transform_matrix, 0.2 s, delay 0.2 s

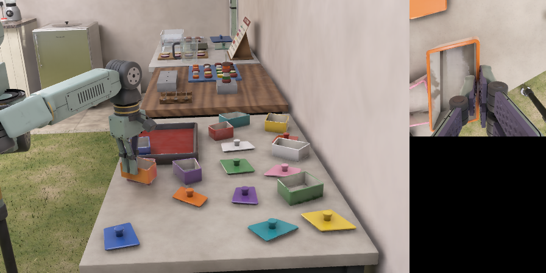R 560 -92 918, -1 0 -100, -62 -78 0, 3. Base. Camera 662 -1219 1409, 8 93 -35, 99 -9 -4
matrix: 0.782 -0.623 -0.005 0.560 -0.623 -0.782 -0.002 -0.092 -0.003 0.005 -1.000 0.918; gripper: 0.003
base: 0.000 0.000 0.000

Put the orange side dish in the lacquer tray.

matrix: 0.987 -0.161 0.001 0.604 -0.161 -0.987 0.000 -0.006 0.001 0.000 -1.000 0.941; gripper: 0.000
